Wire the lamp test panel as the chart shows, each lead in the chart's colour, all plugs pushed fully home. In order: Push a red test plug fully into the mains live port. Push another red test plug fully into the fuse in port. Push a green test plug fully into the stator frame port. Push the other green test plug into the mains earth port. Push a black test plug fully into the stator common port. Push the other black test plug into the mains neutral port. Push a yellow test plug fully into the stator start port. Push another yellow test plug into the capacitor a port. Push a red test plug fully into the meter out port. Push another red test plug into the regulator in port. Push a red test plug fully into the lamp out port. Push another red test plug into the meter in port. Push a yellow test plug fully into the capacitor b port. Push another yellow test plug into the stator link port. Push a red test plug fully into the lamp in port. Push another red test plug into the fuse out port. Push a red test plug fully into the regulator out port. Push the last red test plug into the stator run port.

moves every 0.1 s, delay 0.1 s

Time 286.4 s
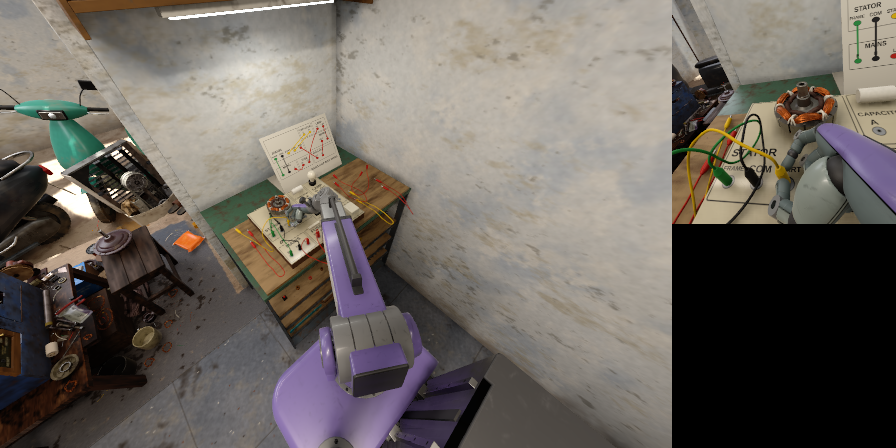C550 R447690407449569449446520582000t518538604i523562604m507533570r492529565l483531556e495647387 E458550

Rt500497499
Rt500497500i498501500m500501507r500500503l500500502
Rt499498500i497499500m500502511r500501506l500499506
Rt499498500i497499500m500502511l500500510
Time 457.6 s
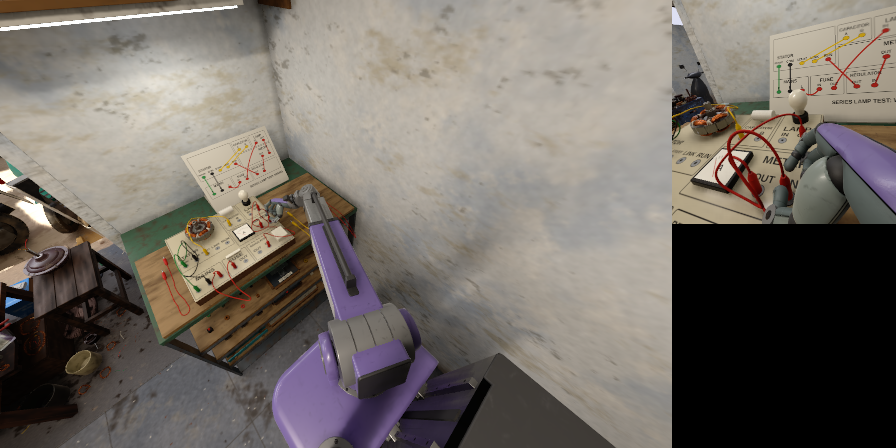C549 R428680417444567451434500575005t518530604i518565605m507535581r492530572l482531565e483643399 E458550

R514488510m500501503r500501503
R521486514m500501503r500501503l500501502
R524486515l500501502
R518490511m499501502r500500502l500500504
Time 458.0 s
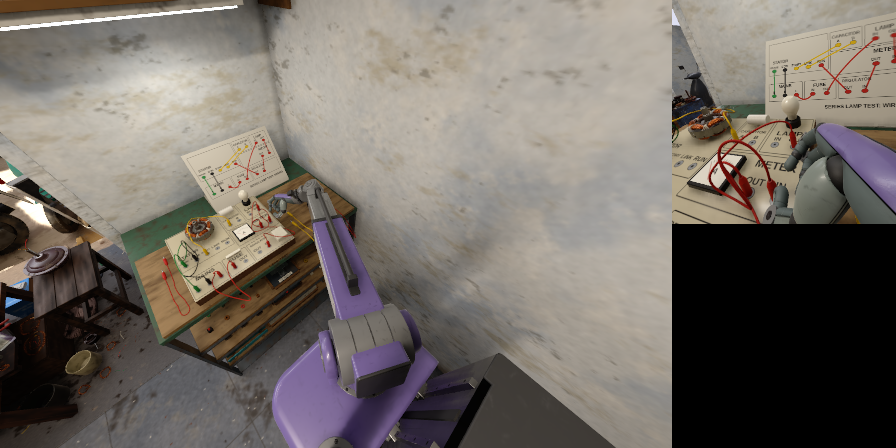C549 R432677420444567451434500575005t517530604i518566605m507536584r492531576l482532567e487640403 E458550

R508496504l500500503
Rm500500501
hold
hold
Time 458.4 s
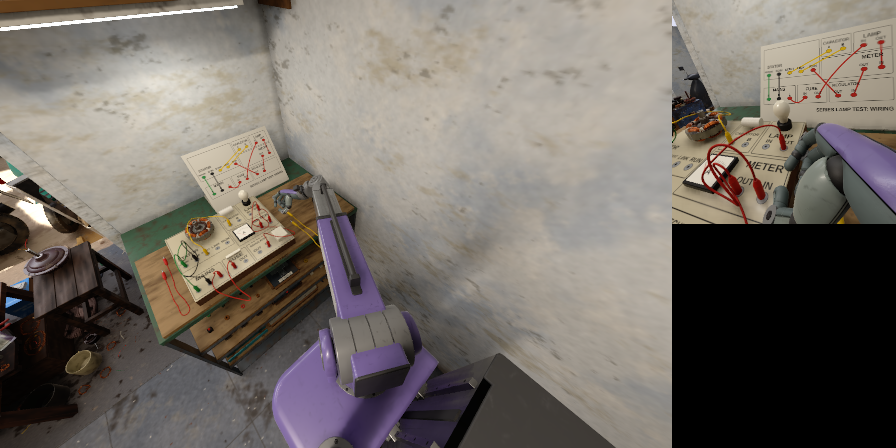C549 R437674424444567451434500575006t517530604i518566605m506536587r492532578l482532570e491638405 E458550

R489506492
R478513484t500501500i500499500
R476515482t500502499i500498499r500500499
R483511486t500501500i500499500
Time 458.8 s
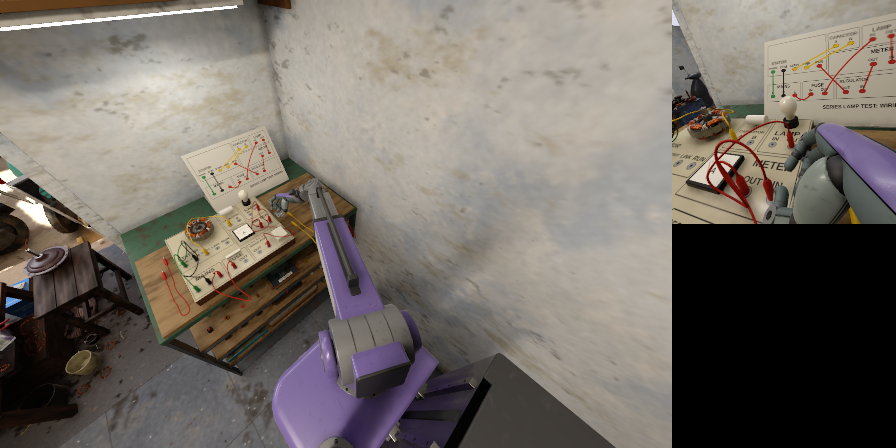C549 R433676421445567451434500575006t517530604i518565605m506536587r492532578l482532570e487640403 E458550

R490507491t500502500i500498500
R495505494t500500501i500500501
hold
Rt500499500
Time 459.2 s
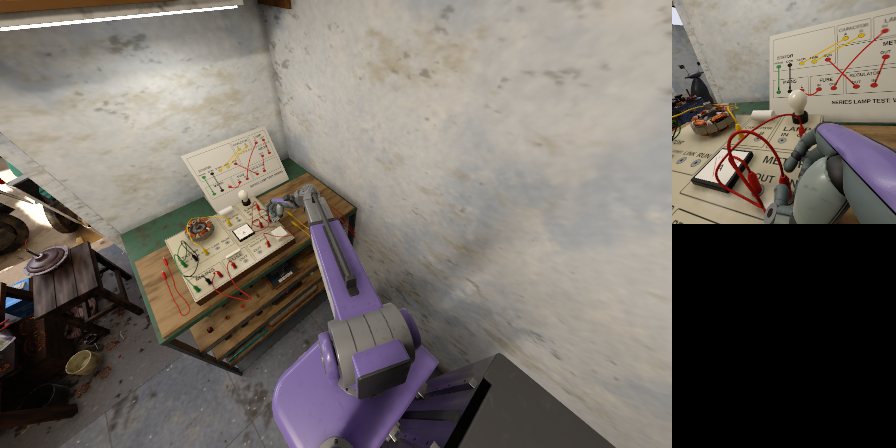C549 R428680417444567451434500575003t518532604i518564605m506536587r492532578l482532570e483643399 E458550

hold
hold
R500499499
R499499499
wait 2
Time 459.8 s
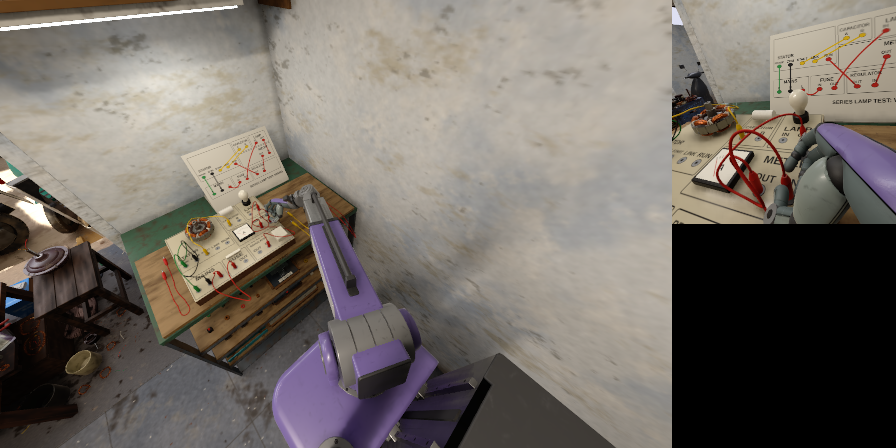C549 R427680417444567451434500575004t517531604i518564605m506536587r492532578l482532570e483643399 E458550

Rt500503500i500496499
Rt500505500i500495499
Ri500495499
Ri501495499
Rt500502500i501495499
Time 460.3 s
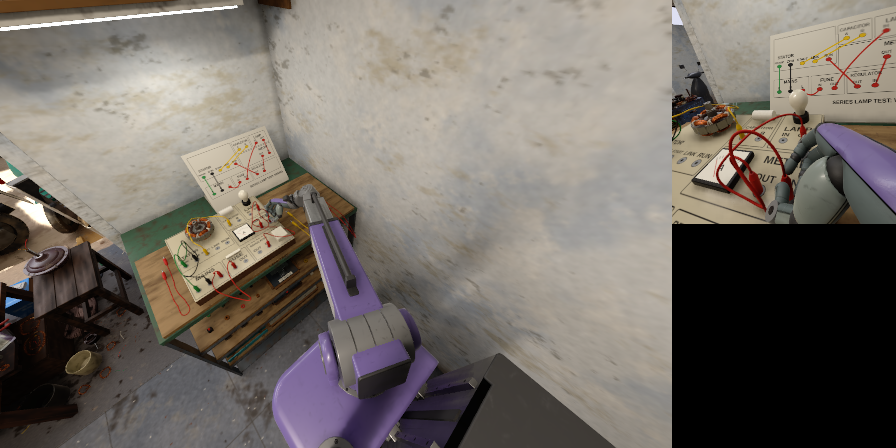C549 R427680417444567451434500575000t517535604i519560604m507536587r492532578l482532570e483643399 E458550

Rt500498500i500499500
Rt501504497i501495497m500500498r500499498l501500499
Rt501510493i502490493m500498496r500499496l501499496
Rt502515491i503487490m500498496l502499496
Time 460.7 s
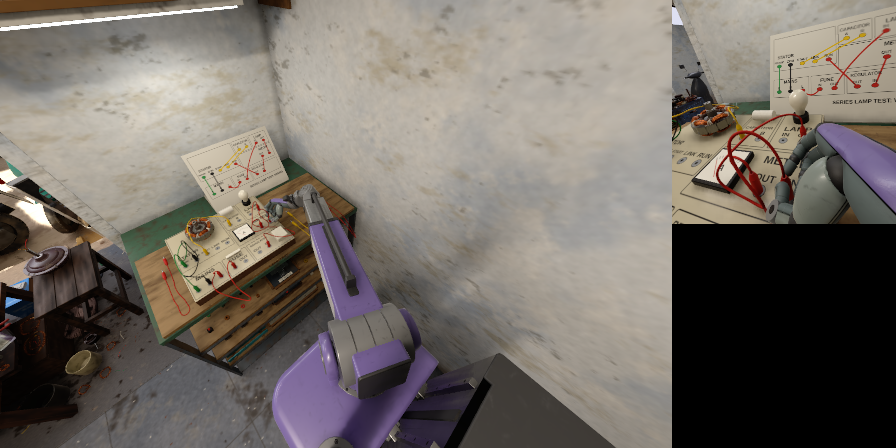C549 R427680417444567451434500575000t518535604i519557604m507536586r492531578l482532570e483643399 E458550

Rm500498496r500499496l502499496
Rt501517489i503485490m500498496r500499496l502500496
Rt501518489m500499496r500499496l501499496
Rt500518488m500499496r500499496l501499496
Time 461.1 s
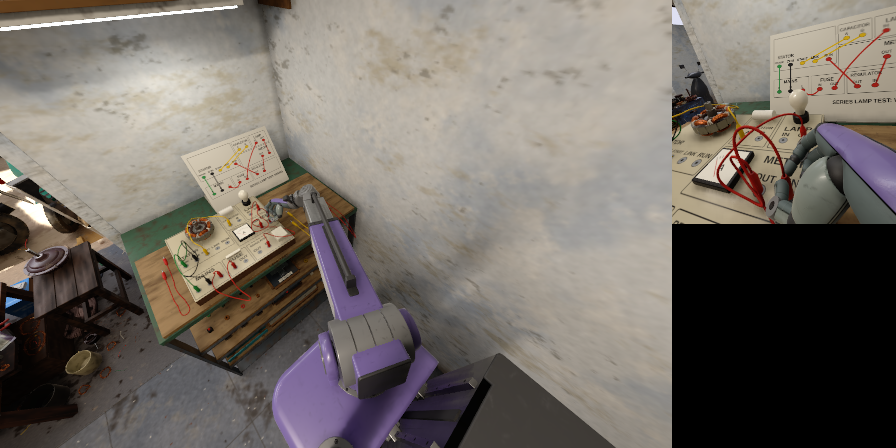C549 R427680417445567451434500575000t519536604i519556603m507534581r492530573l483531565e482643399 E458550

Rt500518487i503484489m500499496r500499496l501499496
Ri503484488m500499496r500499496
Rm500499496r500499496
R500501500t500519486m500499496r500499496l500501499
R500502500
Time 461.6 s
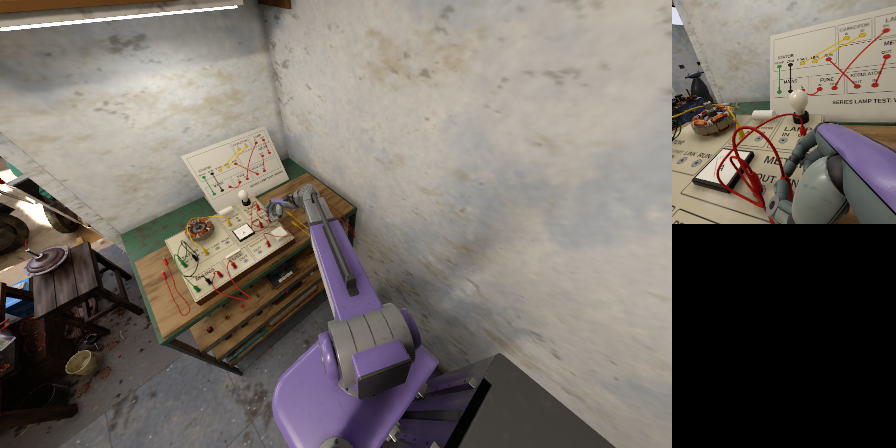C549 R427680417445567451434500575000t519537605i520556603m507532574r492528568l484530559e482643399 E458550

R500503500m500500497r500500497l500501499
R500504500
R500505500
R500505500i503485489m500501499r499501498
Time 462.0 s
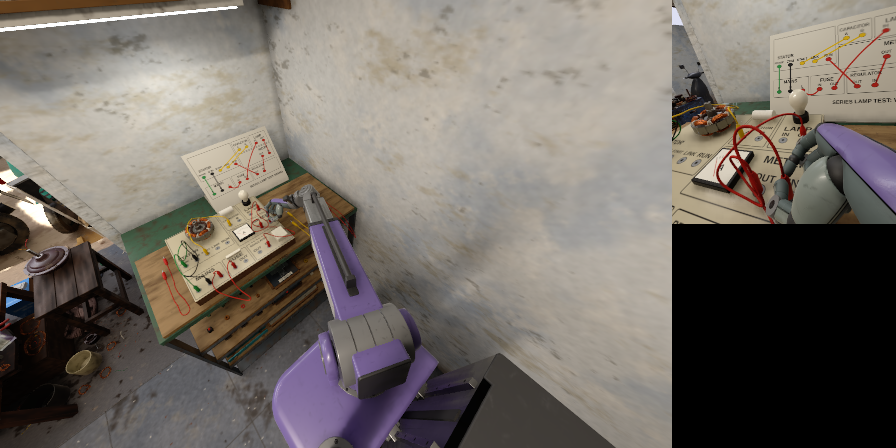C549 R427680417444567451434500575000t519537605i520555603m507532571r492528565l483531557e482644399 E458550

R500506500
R500506500
R500506500
R500507500
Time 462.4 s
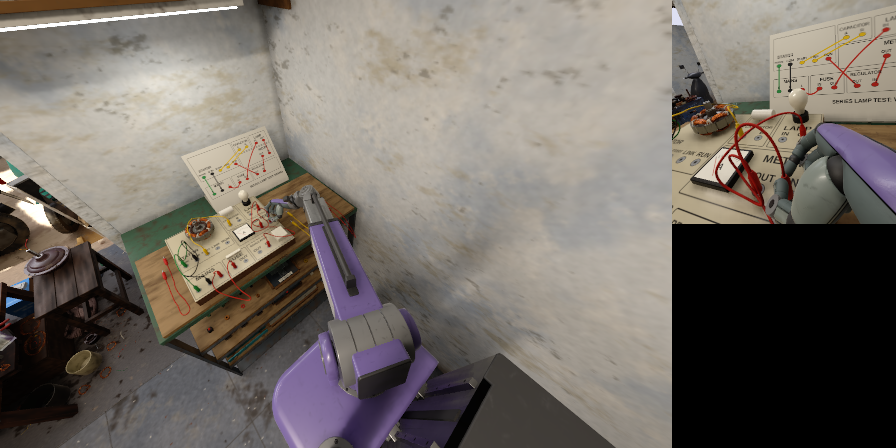C549 R427681417444567451434500575000t520537604i520555603m507533570r492529565l483531557e482644400 E458550

R501506500
R501506500
R501507500
R501508500
R501508500t500518488i504484488r500500498
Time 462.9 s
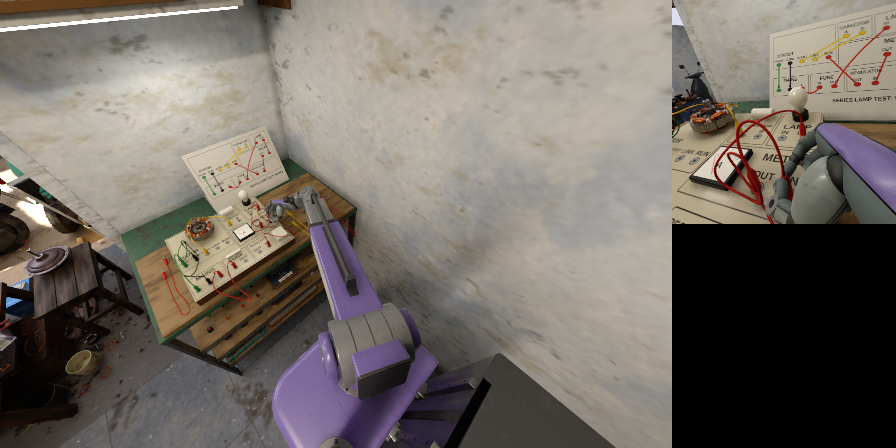C549 R427682417444567451434500575000t520537604i520556603m507533570r492529565l483531557e482645400 E458550

hold
hold
R501503500
R501499500
R501497500
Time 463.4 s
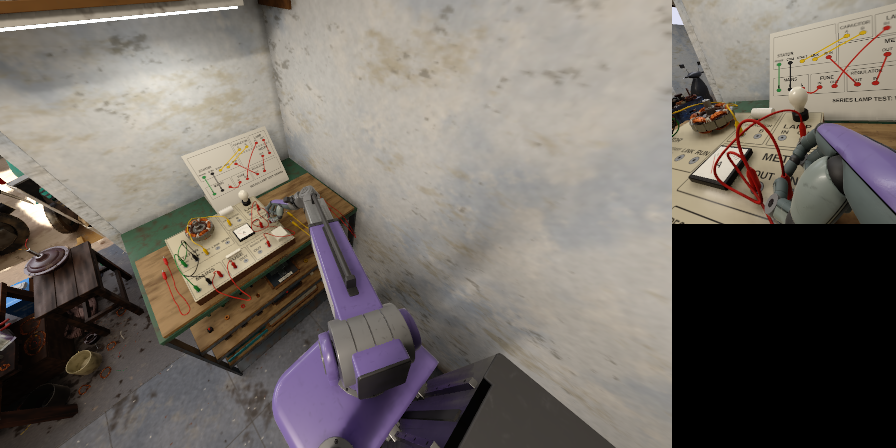C549 R427682418445567451434500575000t521537604i519556603m507533570r492529564l483531557e482645400 E458550

R501496500t500514492i503488492
Rt500505497i501496497r500500499
Rt501500500i500501500r500500501l500500501
Rt501499499r499500500l499500500
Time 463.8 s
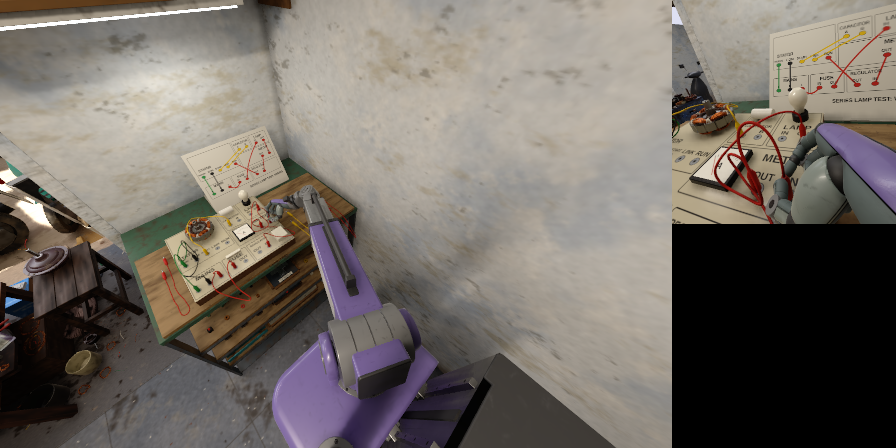C549 R428681417445567451434500575000t520537605i519556603m507533570r492529565l483531557e483644399 E458550

Rt501499499i500501500r500500499l501500500
Rt500498499i500501500r500500499l501500500
Rt500496501i499503500
Rt499494500i499507501m500500504r500500503l500500504
Rt498496500m500501505r499501507l500500509
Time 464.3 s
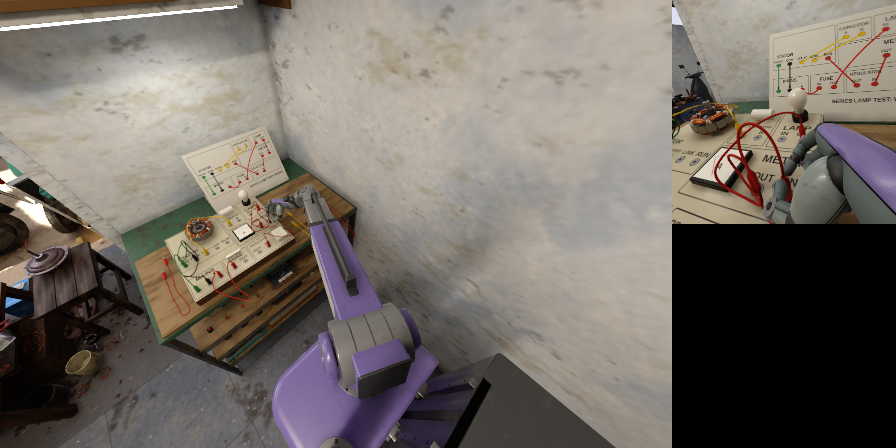C549 R428681417444567451434500575000t521534604i519558603m507533570r492529565l483531556e483644399 E458550

Rt497499499m500502511r499501505l500500506
Rt498500500m500502507r500500503l500500506
R502498501t499499500i500502501r500501503l500502507
R504495503m500501503r500501503
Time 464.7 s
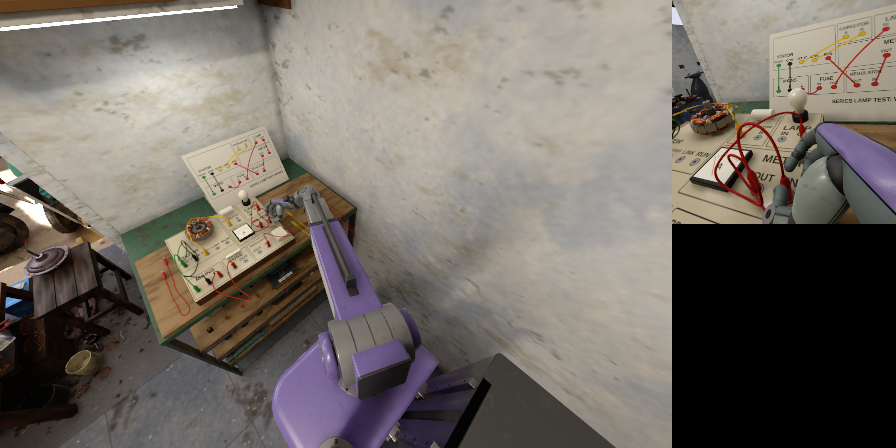C549 R428681417444567451434500575004t518531604i518564604m507534580r492529572l483530563e483644399 E458550

R509491507r500501503
R514487510m499502506r500501503
R521486514l500501502
R525486515m500501503l500500502
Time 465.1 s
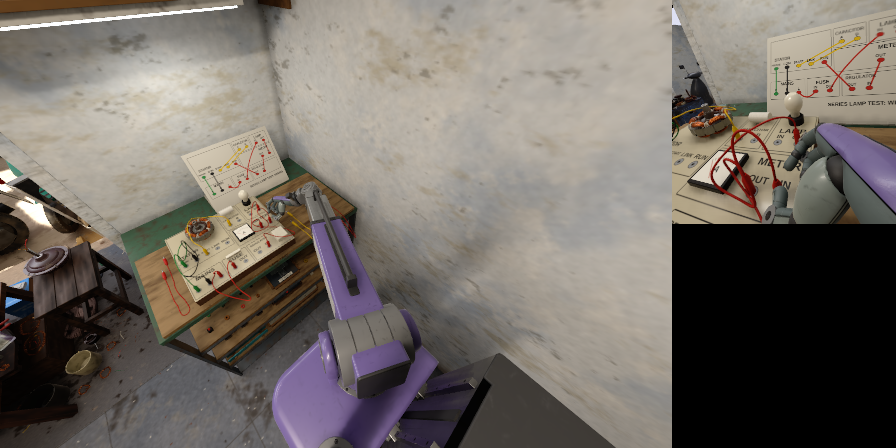C549 R431678420444567451434500575006t518529604i518566605m507535583r492531577l482532569e485642402 E458550

R518491511m500500501
R508496504
hold
hold
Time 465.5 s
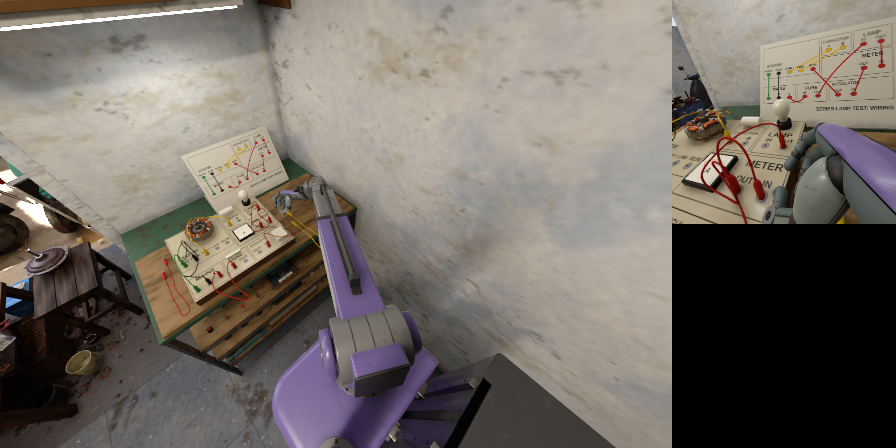C549 R437674424444567451434500575007t518529604i518566605m506536586r492531578l482532570e491639405 E458550

R500492500
R501486501502499500500
R503488504508495500500
R505496506514490499500
